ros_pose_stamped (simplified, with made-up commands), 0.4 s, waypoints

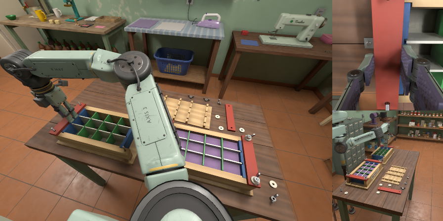R 481 545 101, 0 0 -100, 1 -100 0, 35. Base. Camera 232 21 547, 65 18 -74, 27 -96 0
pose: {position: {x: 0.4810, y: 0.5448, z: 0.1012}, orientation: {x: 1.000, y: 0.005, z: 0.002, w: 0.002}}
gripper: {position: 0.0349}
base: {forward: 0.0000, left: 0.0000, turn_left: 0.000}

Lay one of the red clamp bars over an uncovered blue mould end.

pose: {position: {x: 0.4810, y: 0.5448, z: 0.1012}, orientation: {x: 1.000, y: 0.008, z: 0.002, w: 0.002}}
gripper: {position: 0.0501}
base: {forward: -0.0002, left: -0.0001, turn_left: 0.000}
